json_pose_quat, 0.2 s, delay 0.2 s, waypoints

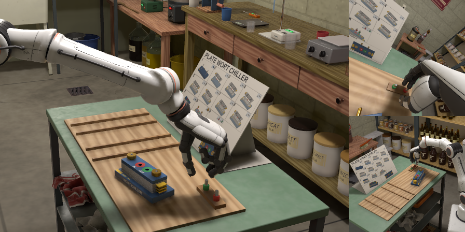R 595 -522 107, -2 2 -100, 82 -58 -3, 33, tips 21 39 177, 33 93 178, 9 94 178, -14 57 93, -30 55 85. Base. Camera -363 -1322 806, 66 63 -40, 70 -72 3
{"arm": {"position": [0.595, -0.522, 0.107], "rotation": [0.012, -0.888, -0.461, 0.004], "gripper": 0.033, "thumb": [0.021, 0.039, 0.177], "index": [0.033, 0.093, 0.178], "middle": [0.009, 0.094, 0.178], "ring": [-0.014, 0.057, 0.093], "little": [-0.030, 0.055, 0.085]}, "base": [0.000, 0.000, 0.000]}

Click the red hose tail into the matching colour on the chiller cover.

{"arm": {"position": [0.607, -0.563, 0.092], "rotation": [0.012, -0.805, -0.593, -0.003], "thumb": [0.021, 0.040, 0.177], "ring": [-0.014, 0.057, 0.094], "little": [-0.030, 0.055, 0.084]}}
